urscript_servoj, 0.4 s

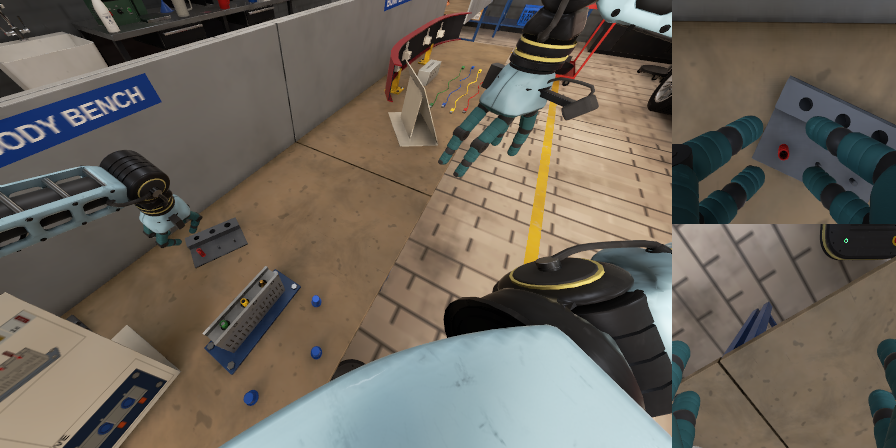R joints 34 121 -15 116 -57 98 105, 314 -420 328, 0 0 -100, 0 100 0, 112, tips 19 -66 131, 19 66 131, -19 66 131, -19 -66 131. L joints 102 29 -114 85 -98 71 -1, 588 170 115, 29 17 -94, 50 -86 0, 25, tips 19 21 131, 19 -21 131, -19 -21 131, -19 21 131. Torso joints 696. Base. Camera 120 -35 569, 55 -27 -79, -45 -90 0
servoj([0.5999, 2.1125, -0.2591, 2.0259, -0.9898, 1.7108, 1.8345]) # right
rq_move(0) # right
set_thumb([0.019, -0.066, 0.131]) # right
set_index([0.019, 0.066, 0.131]) # right
set_middle([-0.019, 0.066, 0.131]) # right
set_ring([-0.019, -0.066, 0.131]) # right
servoj([1.7792, 0.5092, -1.9900, 1.4877, -1.7184, 1.2459, -0.0212]) # left
rq_move(197) # left
set_thumb([0.019, 0.021, 0.131]) # left
set_index([0.019, -0.021, 0.131]) # left
set_middle([-0.019, -0.021, 0.131]) # left
set_ring([-0.019, 0.021, 0.131]) # left
set_torso([0.696])
set_base([0.000, 0.000, 0.0000])

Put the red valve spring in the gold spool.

servoj([0.5973, 2.1117, -0.2574, 2.0248, -0.9901, 1.7109, 1.8347]) # right
servoj([1.7535, 0.5006, -2.0039, 1.4767, -1.7379, 1.2177, -0.0104]) # left
rq_move(198) # left
set_base([0.000, 0.000, -0.0001])
